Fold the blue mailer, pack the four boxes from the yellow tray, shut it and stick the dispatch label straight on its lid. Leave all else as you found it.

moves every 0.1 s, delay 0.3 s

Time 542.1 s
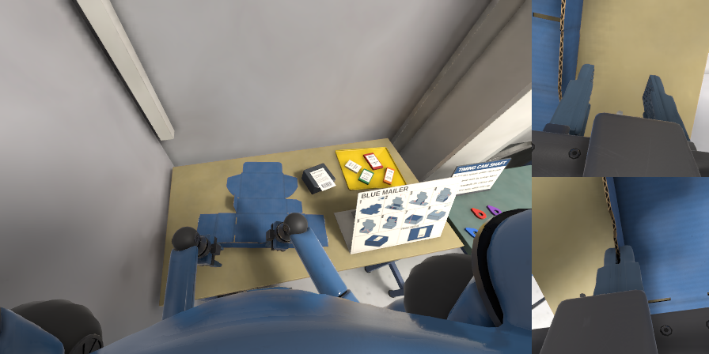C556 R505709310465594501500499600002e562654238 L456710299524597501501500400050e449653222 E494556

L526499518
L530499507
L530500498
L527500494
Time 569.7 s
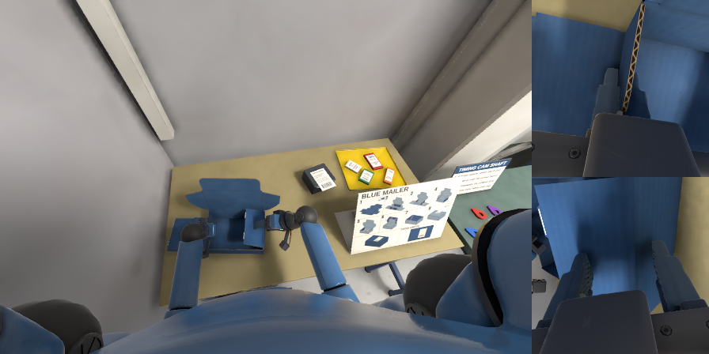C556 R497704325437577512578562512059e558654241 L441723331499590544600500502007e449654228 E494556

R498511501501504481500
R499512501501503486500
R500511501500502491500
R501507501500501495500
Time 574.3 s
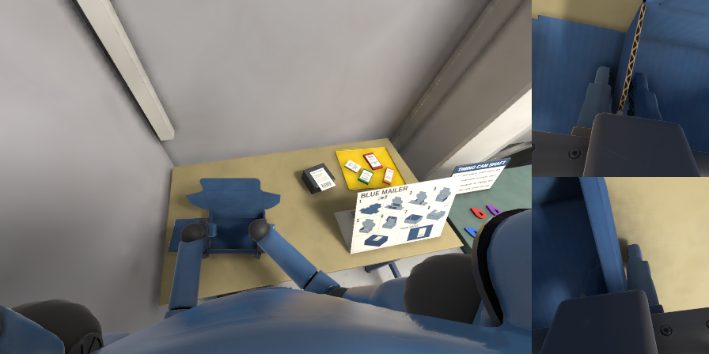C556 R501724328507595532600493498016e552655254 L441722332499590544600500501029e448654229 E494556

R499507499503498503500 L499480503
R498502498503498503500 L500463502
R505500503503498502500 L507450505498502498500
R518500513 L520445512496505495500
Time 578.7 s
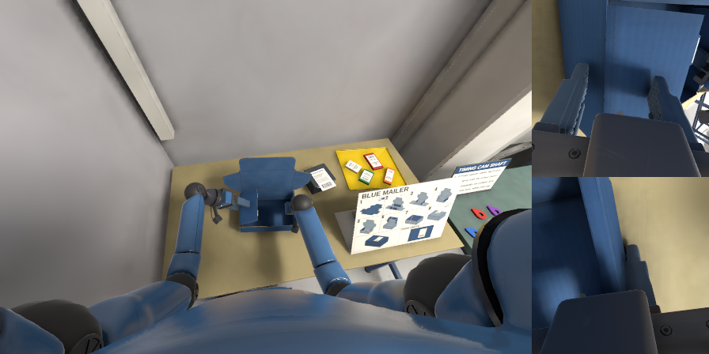C556 R535723352500595532600499503013e554655256 L478705348559579514580441492060e448652260 E494556

L501511501500496519500
L501512501500497514500
L500511501500499509500
L499507500
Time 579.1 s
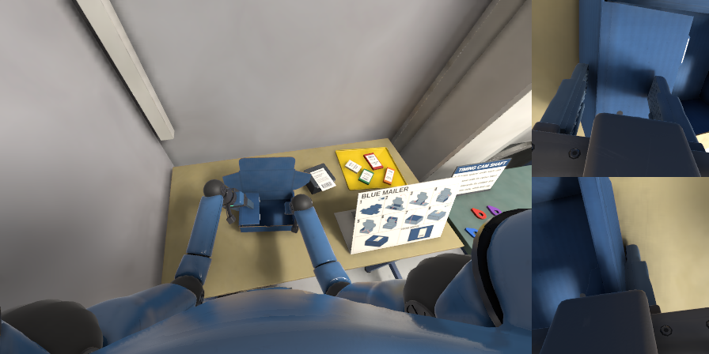C556 R534723352499595532600500503013e553655257 L480709349530594517595470497060e451652260 E494556

L500503500
hold
hold
L497506500499498508494
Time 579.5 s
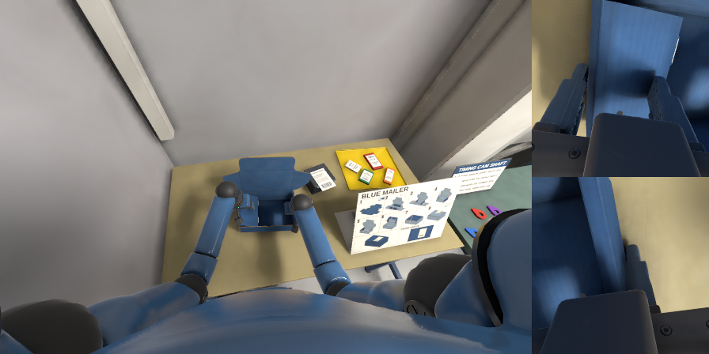C556 R534723352499595532600500503013e553655257 L480712349519597517598481499060e452652260 E494556

L494510501499496516500
L493512501500497519500
L493512501500497520500
L492511501499496520500
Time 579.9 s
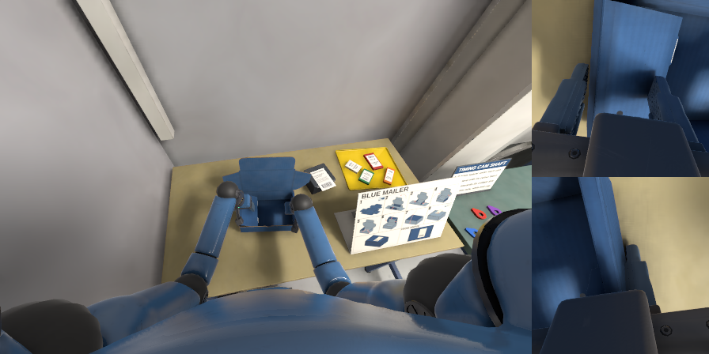C556 R534723352500595532600500503013e554655257 L479714349511598517599489501060e454652262 E494556

L491510501499497518460
R499500501 L489506500500498511460
L488504500500499503490
L488504500500500503490
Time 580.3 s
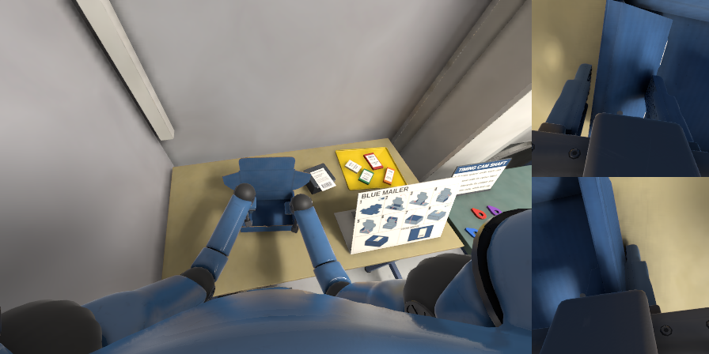C556 R534723352499595532600500503013e553655257 L476718349481597516598518506048e459650267 E494556

L491504499500500505490
L497505499500499505490
L499500501500499503474
L499501500
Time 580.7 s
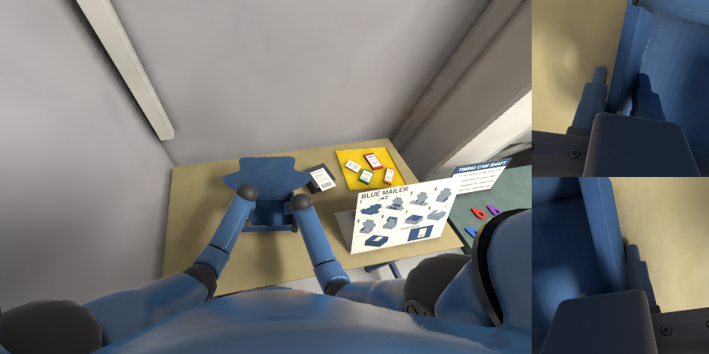C556 R534723352499595532600500503013e553655257 L472719349478596516598521506029e458650266 E494556

hold
hold
hold
hold
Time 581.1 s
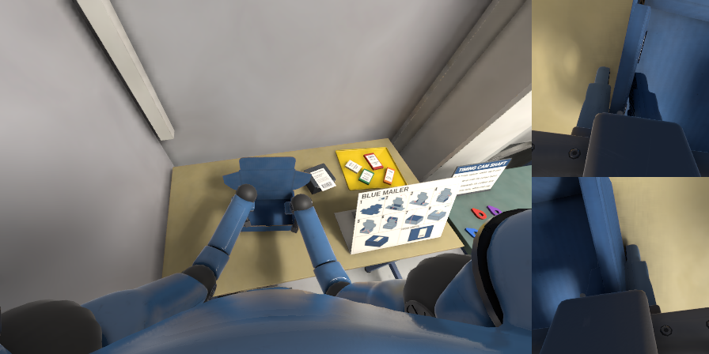C556 R534723352499595532600500502013e554655257 L472719349479596515598521506022e458650266 E494556

L500505504510501498507
L501508507518502492500
L500512506517500495507
L497518504512499502497
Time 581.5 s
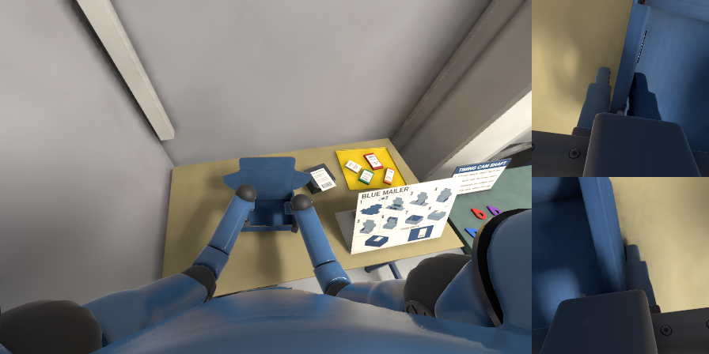C556 R534723352499594533600500502013e554655256 L472719349481597516598519506021e456651264 E494556

L496523502
L497516502504498504497
L497517500503499502500
L496521499
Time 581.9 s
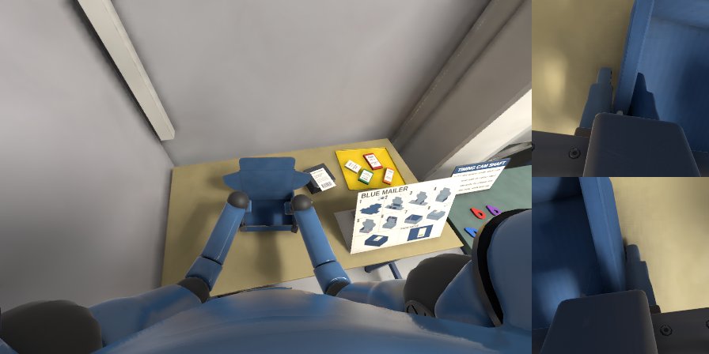C556 R534723352499595533600500502013e553655257 L473723351491595531600508505020e454653259 E494556

L496522499
L495522499502499503497
L495521498502499503507
hold
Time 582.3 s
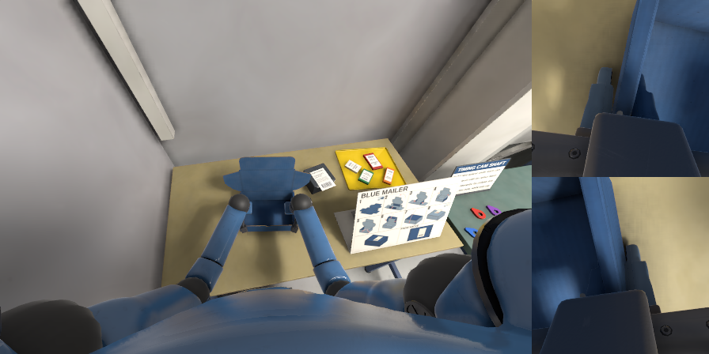C556 R534724353500595531600500501013e553655259 L473724352491594532600508505019e454653260 E494556

hold
hold
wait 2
R499499504503499500517 L495520498502499503512
hold
